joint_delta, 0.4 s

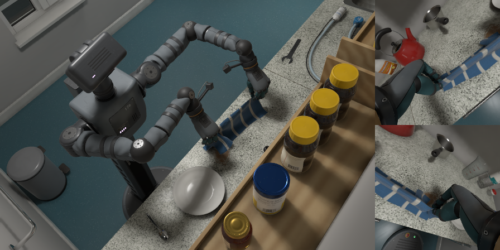R joints 99 -18 -90 83 -111 98 -73, 364 182 1021, -11 2 -99, 99 -12 -11, 0, tips 14 37 124, 21 50 125, 7 51 125, -12 47 121, -27 48 109. L joints 50 96 -46 95 101 -64 -14, 393 442 1022, -11 2 -99, -97 22 11, 0, tips 15 -38 125, 20 -52 126, 6 -51 127, -12 -47 122, -28 -49 110. Torso joints 752. Camera 866 -317 2136, -45 36 -82, 76 64 -14

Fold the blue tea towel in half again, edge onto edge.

R622491505577681485612500t506538480i498478489m498489494r500500500l500500500 L519603490567581449470500t506460478i499521489m499514492r500500500l500499500
